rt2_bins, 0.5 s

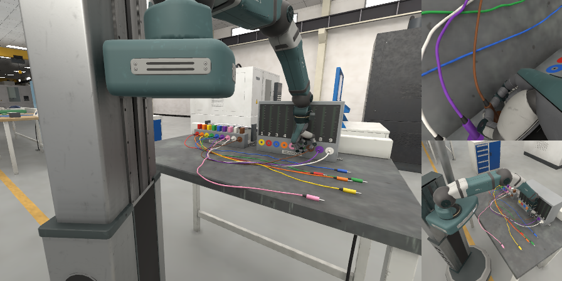R 530 476 44, 69 -6 -72, -66 37 -66, 0, tips 21 36 105, 18 58 108, 6 45 63. Base. Camera 129 -393 260, -5 98 -20, 100 5 0

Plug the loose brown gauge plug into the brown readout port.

0 127 126 128 128 128 128 220 125 121 129 127 135 127 128 128 134 128 128 128
